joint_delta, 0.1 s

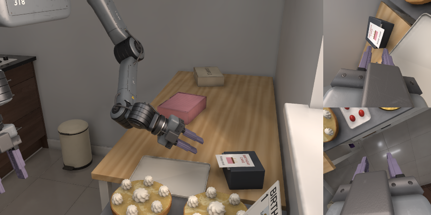R joints -27 -8 10 134 45 -91 -57, 281 -336 222, 26 0 -97, -2 -100 0, 50. L joints 27 13 -84 67 66 -59 -38, 544 145 134, 77 39 -51, -41 -31 -86, 30. Torso joints 695. Base. Camera 873 -677 648, -45 80 -39, 88 48 -2

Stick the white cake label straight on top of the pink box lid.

R503498509502519491464500 L510436481355488538530500 B500500500
